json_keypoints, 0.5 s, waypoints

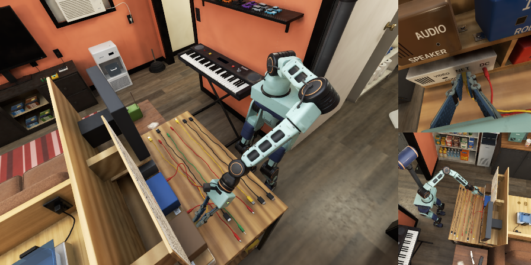R 727 231 74, 75 -1 -66, -1 -100 0, 13. Base. Camera 800 487 889, -32 -58 -74, -80 59 -11
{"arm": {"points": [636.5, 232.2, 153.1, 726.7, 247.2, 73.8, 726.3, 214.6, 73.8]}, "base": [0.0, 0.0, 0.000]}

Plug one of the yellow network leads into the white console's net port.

{"arm": {"points": [634.4, 233.0, 154.3, 724.7, 253.3, 74.9, 724.1, 210.4, 74.9]}, "base": [-0.3, 0.0, 0.000]}
